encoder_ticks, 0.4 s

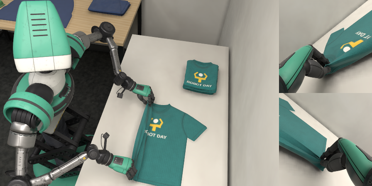R joints 5 50 -16 131 8 -59 48, 498 -230 46, 35 0 -94, 94 0 35, 0, tips 16 36 125, 22 50 126, 2 49 125, -12 47 122, -28 49 109. L joints 69 68 -87 131 6 -62 86, 498 184 47, 35 -2 -94, -94 1 -35, 0, tips 16 -36 125, 22 -51 126, 4 -52 127, -12 -47 122, -27 -49 109. Torso joints 219. Base. Camera 656 -787 1268, -14 64 -75, 98 21 0
2109,2620,1868,3539,2137,1374,2592,0,16,36,125,22,50,126,2,49,125,-12,47,122,-28,49,109,2832,2823,1058,3538,2117,1343,3030,0,16,-36,125,22,-51,126,4,-52,127,-12,-47,122,-27,-49,109,219,0,0,2048

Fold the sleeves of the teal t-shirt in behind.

1984,2622,1909,3581,2032,1437,2646,0,19,69,109,19,31,117,5,41,121,-12,47,122,-28,49,109,2803,2844,1005,3580,1976,1320,3109,0,19,-71,108,19,-32,117,5,-41,121,-12,-48,122,-27,-49,109,218,0,0,2048
